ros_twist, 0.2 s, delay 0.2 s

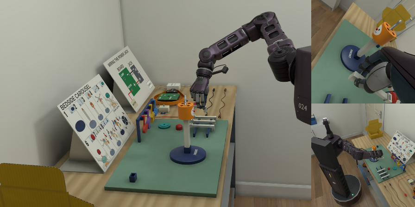R 193 -479 167, 0 0 -100, 83 55 0, 7, tips 13 28 104, 20 47 105, 6 48 105, -8 33 49, -18 34 44. Base. Camera 1028 799 730, -41 -85 -34, -88 46 -7

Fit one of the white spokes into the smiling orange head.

twist: {linear: {x: 0.186, y: 0.077, z: 0.171}, angular: {x: 0.02, y: 0.01, z: -0.82}}
gripper: {position: 0.000}
thumb: {thumb_x: 0.000, thumb_y: 0.000, thumb_z: 0.000}
index: {index_x: 0.000, index_y: 0.000, index_z: 0.000}
middle: {middle_x: 0.000, middle_y: 0.000, middle_z: 0.000}
ring: {ring_x: 0.000, ring_y: 0.000, ring_z: 0.000}
little: {little_x: 0.000, little_y: 0.000, little_z: 0.000}
cmd_vel: {linear: {x: 0.000, y: 0.000}, angular: {z: 0.00}}
